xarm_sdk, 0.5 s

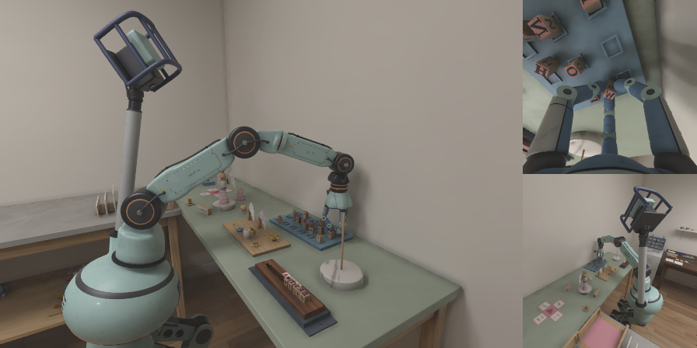R 585 -212 40, -1 0 -100, 62 -78 -1, 16, tips 0 -15 145, 14 7 146, -15 7 146. Base. Camera -83 -887 458, 46 86 -22, 88 -47 -2
arm.set_servo_cartesian([585.0, -212.4, 39.9, -179.5, 0.6, 38.3])
arm.set_gripper_position(93)
arm.move_thumb(0.0, -14.8, 145.5)
arm.move_index(14.3, 7.5, 146.2)
arm.move_middle(-14.5, 7.4, 145.9)
base.move(0.0, 0.0, 0.0)

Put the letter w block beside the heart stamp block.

arm.set_servo_cartesian([580.2, -214.6, 79.4, -184.0, -2.5, 37.9])
arm.set_gripper_position(3)
arm.move_thumb(0.0, -13.3, 144.7)
arm.move_index(10.1, 6.0, 144.2)
arm.move_middle(-9.5, 6.4, 143.9)
base.move(-0.1, -0.1, 0.0)
